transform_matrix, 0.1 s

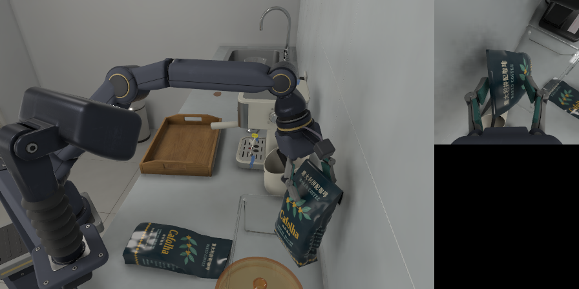R 540 -425 305, 16 -31 -94, -94 25 -24, 69. Camera 123 -716 717, 46 70 -54, 82 -57 -4
matrix: -0.310 -0.937 0.161 0.540 -0.918 0.251 -0.308 -0.425 0.248 -0.243 -0.938 0.305; gripper: 0.069

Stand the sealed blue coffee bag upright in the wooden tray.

gripper: 0.029
